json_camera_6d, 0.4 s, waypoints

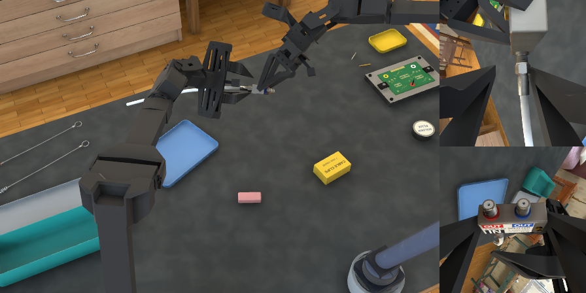R 90 -127 1132, -68 69 24, -25 8 -96, 54. L 55 -131 1156, 69 1 72, -17 97 16, 30. Camera 1007, -4 -63 -77
{"right": {"position": [0.090, -0.127, 1.132], "rotation": [0.684, 0.720, -0.118, -0.253, 0.083, -0.964], "gripper": 0.054}, "left": {"position": [0.055, -0.131, 1.156], "rotation": [0.701, 0.231, -0.675, -0.170, 0.973, 0.157], "gripper": 0.030}}

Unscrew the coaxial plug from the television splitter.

{"right": {"position": [0.093, -0.122, 1.134], "rotation": [0.626, 0.666, -0.406, -0.174, -0.388, -0.905], "gripper": 0.045}, "left": {"position": [0.057, -0.115, 1.151], "rotation": [0.711, 0.395, -0.582, -0.060, 0.858, 0.510], "gripper": 0.030}}
